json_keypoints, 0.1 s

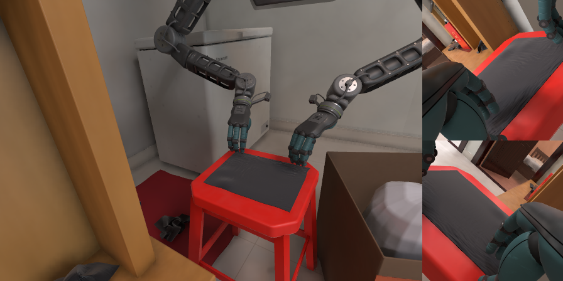R 295 -205 484, 21 -5 -98, 96 -18 22, 31, tips 15 24 124, 21 70 126, 4 70 125, -12 70 122. L 374 -39 486, 15 -17 -97, -65 72 -23, 30, tips 15 -25 124, 21 -69 125, 4 -70 125, -13 -70 122. Base. Camera 949 -189 819, -89 -16 -42, -13 99 -9
{"right": {"points": [270.3, -198.6, 601.0, 271.2, -200.2, 478.3, 319.8, -209.5, 489.3], "thumb": [14.8, 24.2, 124.1], "index": [20.9, 69.8, 125.6], "middle": [3.9, 70.0, 125.4], "ring": [-12.5, 70.3, 121.6]}, "left": {"points": [356.1, -18.7, 602.3, 358.0, -21.3, 479.8, 390.4, -57.4, 491.2], "thumb": [15.0, -24.5, 124.1], "index": [21.1, -69.3, 125.3], "middle": [3.9, -69.6, 125.3], "ring": [-12.5, -69.9, 121.8]}, "base": [0.0, 0.0, 0.000]}

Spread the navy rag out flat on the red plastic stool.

{"right": {"points": [278.4, -193.7, 608.9, 266.8, -198.2, 486.5, 319.7, -208.2, 493.9], "thumb": [14.9, 22.5, 124.1], "index": [20.9, 71.4, 125.6], "middle": [3.9, 71.6, 125.3], "ring": [-12.5, 72.0, 121.5]}, "left": {"points": [355.5, -28.4, 610.5, 353.0, -18.2, 488.0, 389.8, -57.1, 496.0], "thumb": [15.0, -21.6, 124.1], "index": [21.1, -71.4, 125.2], "middle": [3.9, -72.0, 125.3], "ring": [-12.5, -71.8, 121.8]}, "base": [0.0, 0.1, 0.000]}
